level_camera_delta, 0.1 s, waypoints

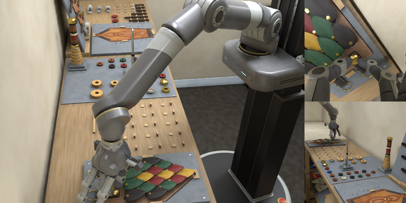R -105 814 676, -2 100 -3, -57 -4 -82, 12, tips 0 -19 175, 30 118 162, 0 15 177, -30 115 164. Base. Camera 861, 1 59 81, 100 -2 0

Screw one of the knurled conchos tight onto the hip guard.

R500504500500577500488t500502500i500497502m500497499r500499501 B500500500
